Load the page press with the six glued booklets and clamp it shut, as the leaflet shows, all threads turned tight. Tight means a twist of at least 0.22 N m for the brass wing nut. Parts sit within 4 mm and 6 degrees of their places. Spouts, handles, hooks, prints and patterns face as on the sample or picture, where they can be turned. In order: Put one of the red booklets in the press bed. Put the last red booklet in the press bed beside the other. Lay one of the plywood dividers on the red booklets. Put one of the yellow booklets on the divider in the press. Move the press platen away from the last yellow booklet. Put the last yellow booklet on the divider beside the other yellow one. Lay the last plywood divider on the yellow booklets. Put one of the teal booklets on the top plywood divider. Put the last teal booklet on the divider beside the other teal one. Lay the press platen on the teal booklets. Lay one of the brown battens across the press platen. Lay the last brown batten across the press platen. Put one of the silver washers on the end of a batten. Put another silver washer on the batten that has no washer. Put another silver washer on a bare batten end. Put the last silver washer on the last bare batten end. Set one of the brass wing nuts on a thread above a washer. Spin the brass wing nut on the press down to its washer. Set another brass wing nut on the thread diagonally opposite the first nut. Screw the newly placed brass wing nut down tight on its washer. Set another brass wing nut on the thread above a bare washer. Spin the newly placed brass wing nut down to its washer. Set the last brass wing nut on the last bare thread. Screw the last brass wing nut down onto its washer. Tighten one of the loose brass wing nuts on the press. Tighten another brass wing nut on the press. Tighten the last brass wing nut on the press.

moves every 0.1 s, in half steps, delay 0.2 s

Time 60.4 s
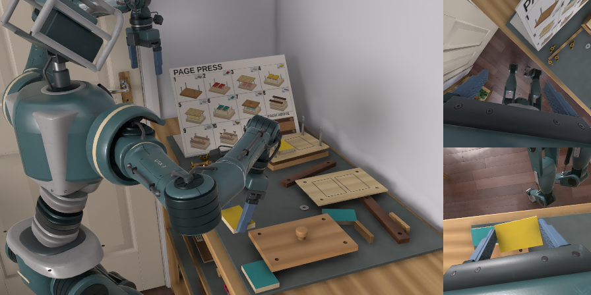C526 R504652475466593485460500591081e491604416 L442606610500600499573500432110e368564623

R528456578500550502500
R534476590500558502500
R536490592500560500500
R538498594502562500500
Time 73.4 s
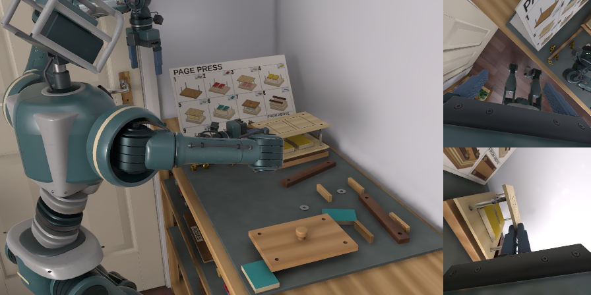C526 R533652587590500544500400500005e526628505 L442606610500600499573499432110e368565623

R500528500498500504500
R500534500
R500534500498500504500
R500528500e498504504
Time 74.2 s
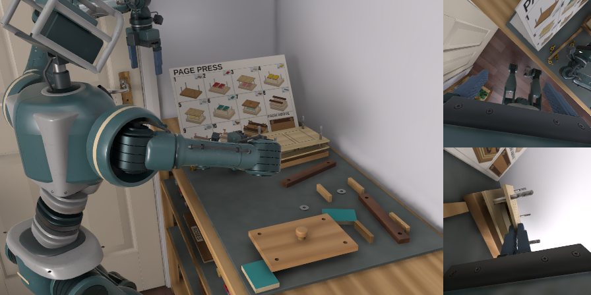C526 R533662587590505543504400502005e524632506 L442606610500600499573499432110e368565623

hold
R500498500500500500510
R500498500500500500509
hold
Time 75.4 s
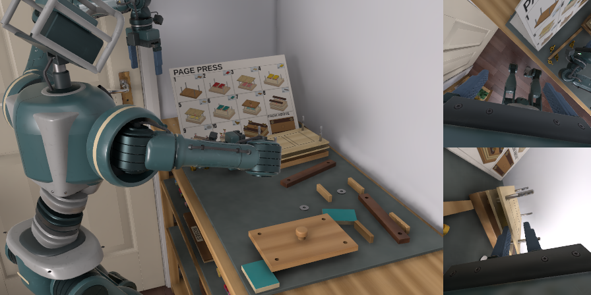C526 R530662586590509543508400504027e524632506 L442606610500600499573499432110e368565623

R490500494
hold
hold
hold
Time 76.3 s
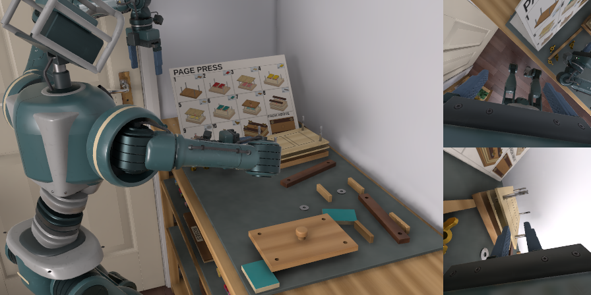C526 R526656582589511543510401504042e525631504 L442606610500600499573499432110e368565623

R548498426500504540540e522468394
R556508416502506546540e515470372
R558512412502506548500e501470364
R556512412502506548500e489466360
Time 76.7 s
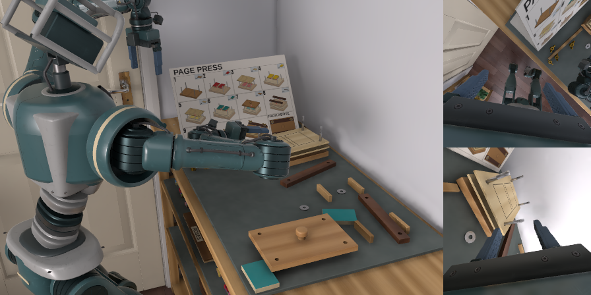C526 R535654568585534541536407503078e529624483 L442606610500600499573499432110e368565623

R556510414502506548500e475466370
R556510414502504550500e462466376
R554512412502504550500e454472388
R554510412502506548500e456476406
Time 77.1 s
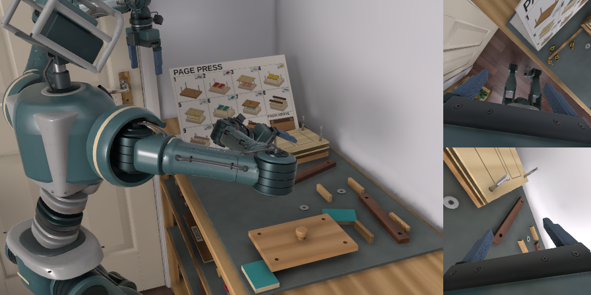C526 R547657549568563538568426500100e524617454 L442606610500600499573499432110e368564623

R554508414500506548500
R552508414502506550500
R550508414502506550500
R550508414502504548500
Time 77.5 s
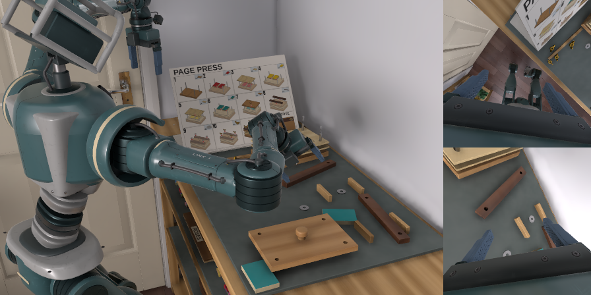C526 R559659530543583536590456496100e515613437 L442606610500600499573499432110e368565623

R548506418502504546500
R542506426502504542500
R534508440500504536500
R522516462500502524500
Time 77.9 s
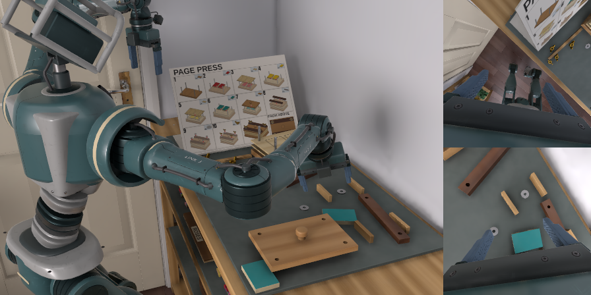C526 R568660514517592537599485492100e513612435 L442606610500600499573499432110e368565623

R512524482
R504520494500500504500
R500508498
hold
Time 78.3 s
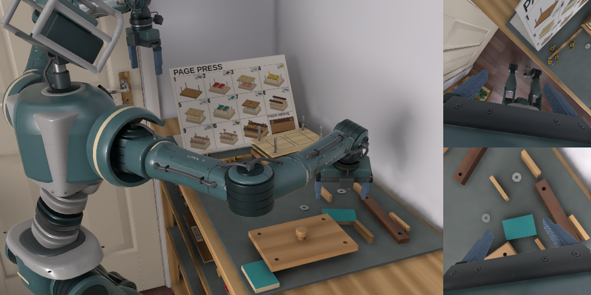C526 R573664507503593537600501491100e514613437 L442606610500600499573499432110e368565623

hold
hold
R500516500
R500532502
R500546502498502500500
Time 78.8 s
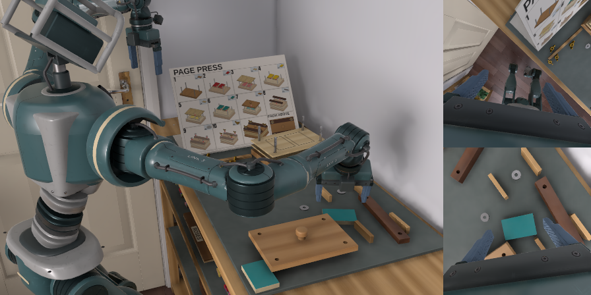C526 R572665507503593537600501491100e514613437 L442606610500600499573499432110e368565623

R500552500
R500544500
R500528500500500498500
R500514500
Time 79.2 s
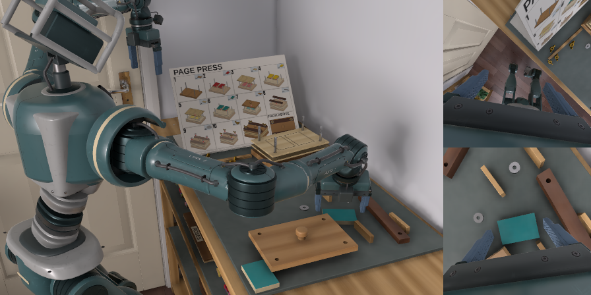C526 R572674507503593536600501490100e515614437 L442606610500600499573499432110e368565623

hold
hold
R500500500500500500479
hold
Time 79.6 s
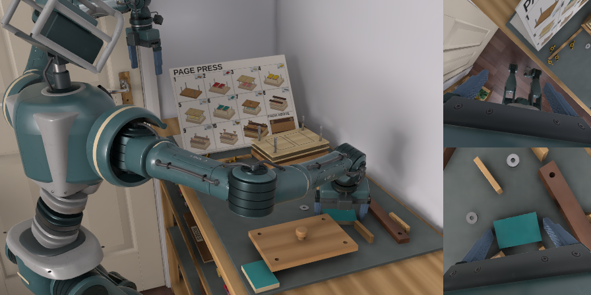C526 R572677507504593536600500490100e515614437 L442606610500600499573499432110e368565623

hold
hold
R500500500500500500495
hold
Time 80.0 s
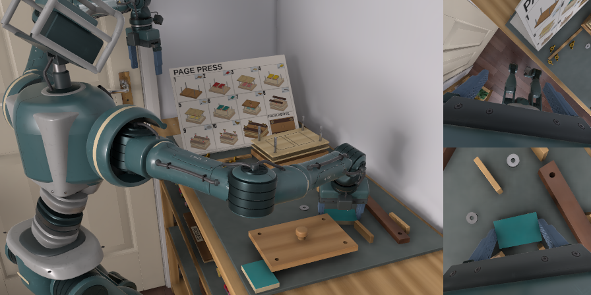C526 R572677507504593536600500490081e515614437 L442606610500600499573499432110e368565623

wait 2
R500484500
R498466502500500502500
R498450510
R496444522500504502500
R494456552500514502500
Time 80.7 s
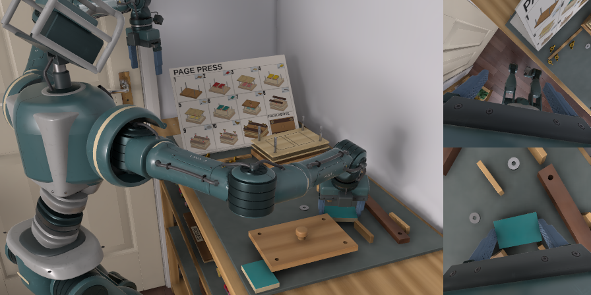C526 R572670508503593536600501490081e515613437 L442606610500600499573499432110e368565623

R492470580500524500500
R488480598500528500500
R488484600500530500500e532496554 Le498500500
R488484600500530500500
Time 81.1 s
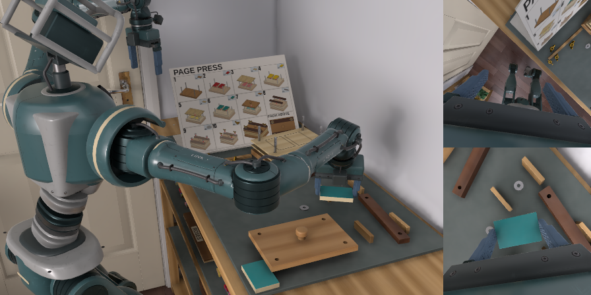C526 R571663520507593535598501478081e520614444 L442606610500600499573500432110e368565623

R488482600502530500500
R488486600502530500500
R488484600500530500500
R488484600500530500500
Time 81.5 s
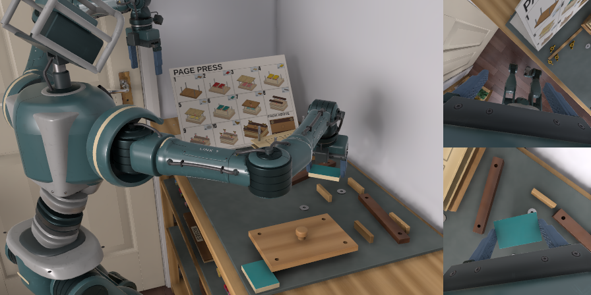C526 R568660542515593533590501457081e526613459 L442606610500600499573500432110e368564623

R488486598500532500500
R488486598500532500500e510486598
R488484598500530500500e504484602
R488484600500530500500e496486608
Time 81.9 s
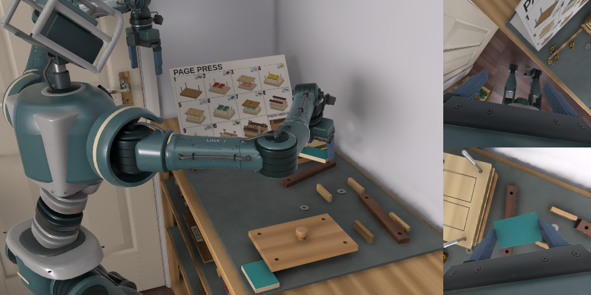C526 R565657564522594528577500437081e530611480 L442606610500600499573500432110e368564623

R486486598500530500500e488488610
R488484596502530498500e480484612
R488486594500528498500
R488488582500524500500
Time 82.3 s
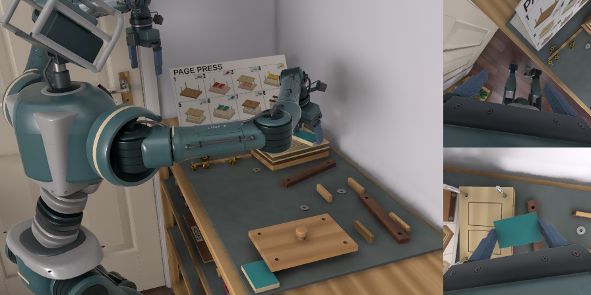C526 R563653585528594521561500421081e528608504 L442606610500600499573500432110e368564623

R490494566500520500500
R496508542502514500500
R498518520
R500516506500502498500
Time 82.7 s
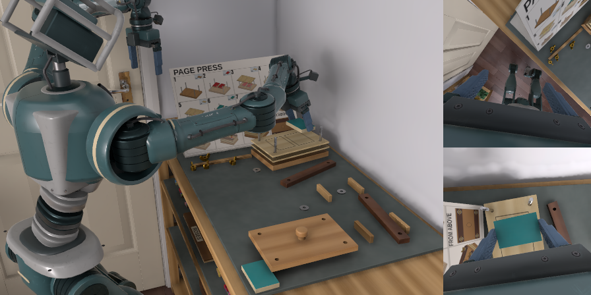C526 R560652602532594516546499411081e520607522 L442606610500600499573500432110e368564623

hold
R500502500500500500500
hold
hold
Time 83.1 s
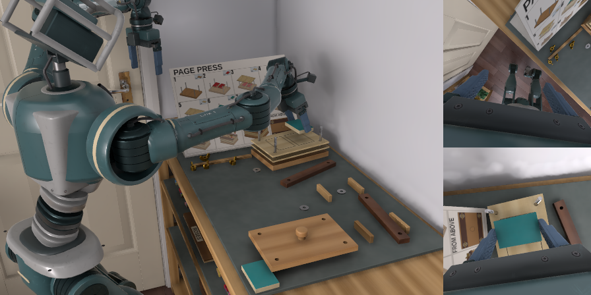C526 R560654603533593515545499410081e519608523 L442606610500600499573499432110e368564623

hold
R500510498
R502522498498502498500
R502532498
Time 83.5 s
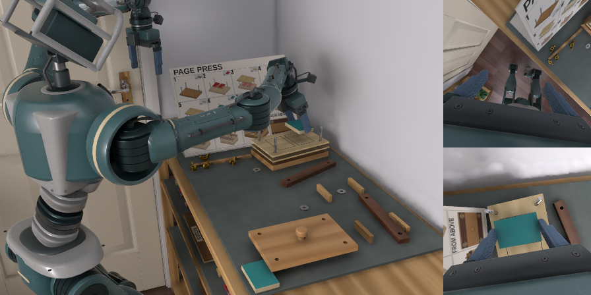C526 R560655603533593516545500411081e520609523 L442606610500600499573499432110e368564623

R500534500
R500528500500500498500
R502520500500500498510
R500510500500500500509
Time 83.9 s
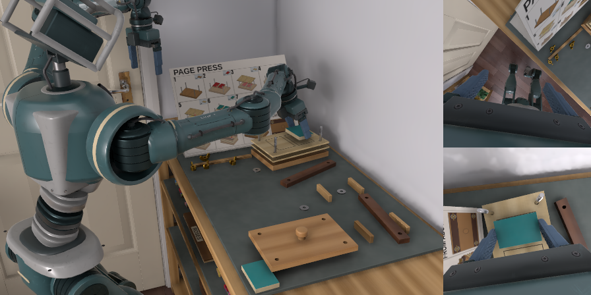C526 R561661603534593515544498410081e520612523 L442606610500600499573499432110e368564623

hold
hold
hold
hold
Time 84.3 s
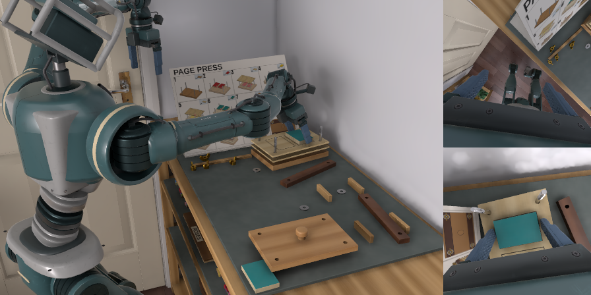C526 R561663603534593514544498410090e520613523 L442606610500600499573499432110e368564623

R500482500
R500464500
R498442494
R496430484500500500510
R492428466500502502500
